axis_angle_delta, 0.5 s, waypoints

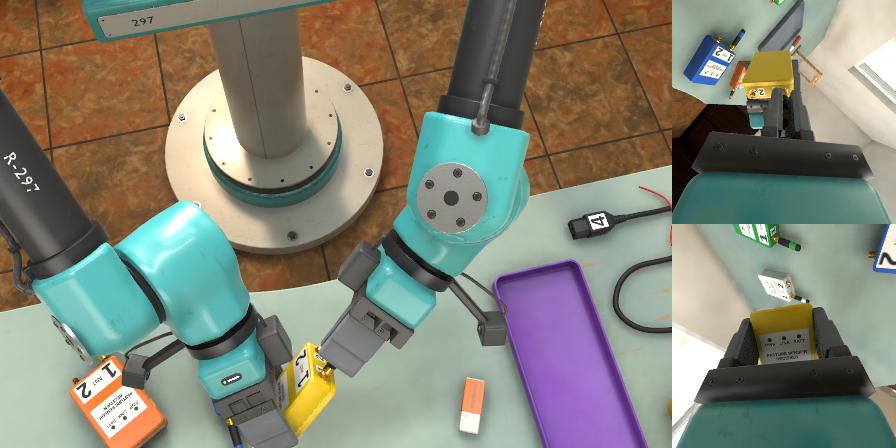R 766 -71 144, 67 26 -69, -73 4 -69, 65. L 734 6 212, 47 -70 -54, 58 -22 79, 8. Camera 872 -30 883, -36 8 -93, 21 98 0

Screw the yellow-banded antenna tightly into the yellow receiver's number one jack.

right position: 0.0 0.0 0.0; rotation: 0.97 0.23 0.01 0.1; gripper: 5.5
left position: 0.0 0.0 0.0; gripper: 2.3
